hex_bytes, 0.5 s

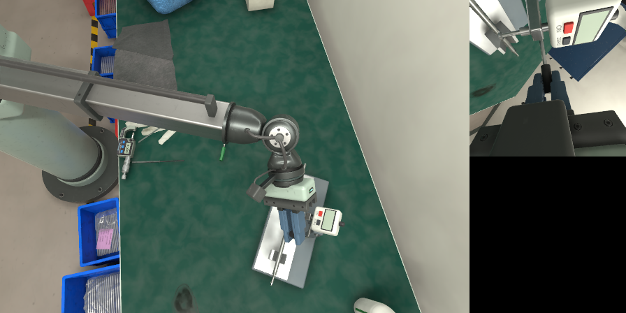R 113 587 46, 16 57 -81, 78 -57 -25, 14. Camera 781, -2 93 36, 100 2 0

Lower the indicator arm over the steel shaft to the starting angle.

83564383A6C485FC6AFFF
